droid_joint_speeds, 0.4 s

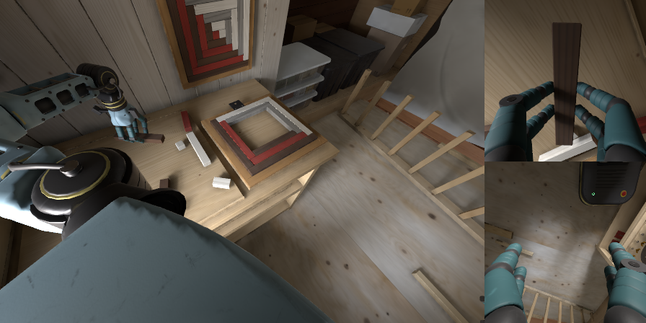R joints 117 98 -99 135 100 -105 -51, 309 -350 210, 0 0 -100, 0 100 0, 112, tips 19 -66 131, 19 66 131, -19 66 131, -19 -66 131. L joints 85 121 -96 100 -90 80 14, 220 624 88, -1 1 -100, 82 57 0, 24, tips 18 20 130, 19 -20 131, -19 -20 131, -19 20 131. Torso joints 607. Base. Head 38 55. Camera 108 45 556, 45 35 -82, 61 -79 0

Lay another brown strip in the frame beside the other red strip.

[0.01, -0.01, 0.01, -0.01, 0.02, -0.02, 0.00, 0.00, 0.000, 0.000, 0.000, 0.000, 0.000, 0.000, 0.000, 0.000, 0.000, 0.000, 0.000, 0.000, -0.03, -0.46, 0.08, 0.24, -0.05, 0.05, 0.14, 0.92, 0.000, 0.000, 0.000, 0.000, 0.000, 0.000, 0.000, 0.000, 0.000, 0.000, 0.000, 0.000, -0.007, 0.000, 0.000, 0.000, 0.00, 0.00]
